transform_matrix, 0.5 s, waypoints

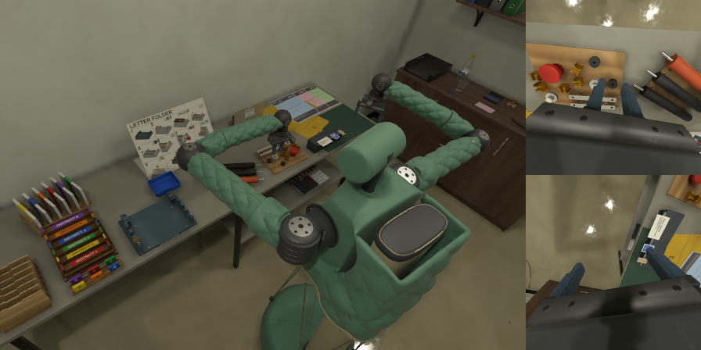R 489 -550 1108, 0 0 -100, 83 56 0, 110. L 662 -136 924, -1 1 -100, 8 100 1, 29. Base. Camera -277 705 2052, 53 -44 -72, -55 -83 9
right matrix: -0.556 0.831 -0.005 0.489 0.831 0.556 0.001 -0.550 0.004 -0.003 -1.000 1.108; gripper: 0.110
left matrix: -0.997 0.078 -0.012 0.662 0.078 0.997 0.011 -0.136 0.013 0.010 -1.000 0.924; gripper: 0.029
base: 0.000 0.000 0.000

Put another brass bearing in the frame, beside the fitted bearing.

right matrix: -0.556 0.831 -0.005 0.489 0.831 0.556 0.003 -0.550 0.005 -0.002 -1.000 1.108
left matrix: -0.893 0.449 -0.006 0.675 0.449 0.893 0.004 -0.226 0.007 0.001 -1.000 0.872
